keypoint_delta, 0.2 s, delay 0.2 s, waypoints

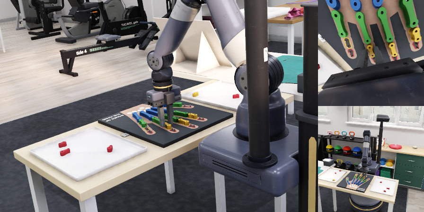R -27 541 1423, 0 100 0, 85 0 53, 21. Base. Camera 1375, -3 32 95, 100 10 0

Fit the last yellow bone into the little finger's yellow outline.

R510472528494500501506500498 B500500500
